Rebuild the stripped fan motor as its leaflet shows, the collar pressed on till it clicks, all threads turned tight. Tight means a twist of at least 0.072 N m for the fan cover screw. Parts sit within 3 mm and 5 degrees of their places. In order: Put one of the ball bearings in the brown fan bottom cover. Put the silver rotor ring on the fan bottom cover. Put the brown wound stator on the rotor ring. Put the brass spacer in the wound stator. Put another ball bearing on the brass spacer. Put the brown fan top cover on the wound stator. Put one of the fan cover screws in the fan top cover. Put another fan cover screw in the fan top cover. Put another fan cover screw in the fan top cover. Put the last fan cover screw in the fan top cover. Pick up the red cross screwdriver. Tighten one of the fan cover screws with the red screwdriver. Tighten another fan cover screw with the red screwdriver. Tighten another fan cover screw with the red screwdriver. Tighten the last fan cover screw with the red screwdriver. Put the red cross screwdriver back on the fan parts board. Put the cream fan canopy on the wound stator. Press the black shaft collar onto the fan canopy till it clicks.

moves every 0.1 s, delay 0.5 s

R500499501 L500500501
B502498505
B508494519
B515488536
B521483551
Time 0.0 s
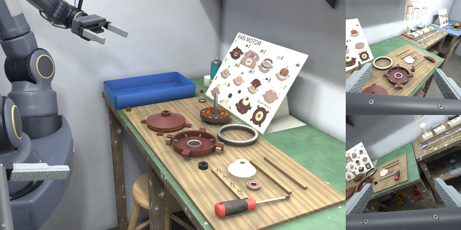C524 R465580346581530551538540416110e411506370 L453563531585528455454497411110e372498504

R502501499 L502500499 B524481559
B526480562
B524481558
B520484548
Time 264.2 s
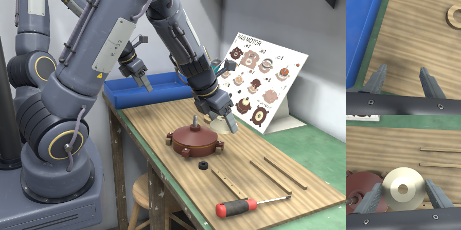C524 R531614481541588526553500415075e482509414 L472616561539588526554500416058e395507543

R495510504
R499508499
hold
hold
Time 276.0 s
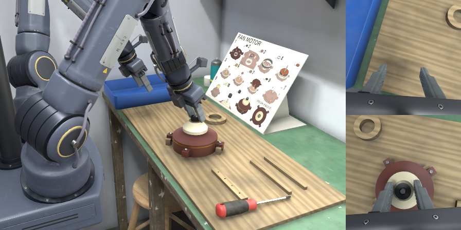C524 R516619501535589530564500423042e481511430 L472616561539588526555500416058e395507543

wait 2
R499490499
R499480497500501500503
R502479486501502499500
R506483473501504500506
R510492460500506500500
R511500454500508500504
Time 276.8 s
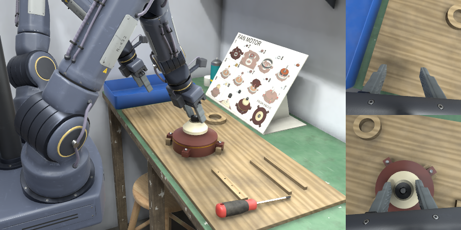C524 R515619501536589529564499423042e481511430 L472616561539588526554500416058e395507543

R511503451500508500500
R512503449500508500504
R511504450500508500500
R511504450500508500504
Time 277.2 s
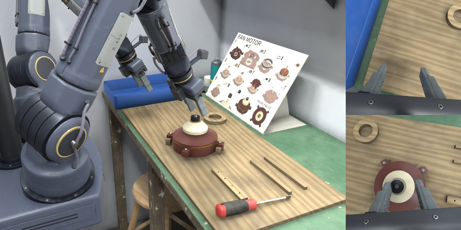C524 R517611495537588529562500421048e478508421 L472616561539588526554500416058e395507543

R512504449500508500500
R512503449500508500500
R511503451499508500500
R511503450499508500500
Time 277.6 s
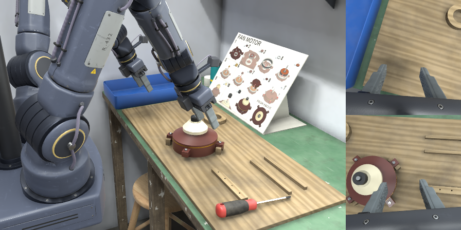C524 R522612475540588524552500415056e475505410 L472616561539588526554500416058e395507543

R510503455500507499500
R508503460500507499500
R506502470500505500500
R504500480500503500500
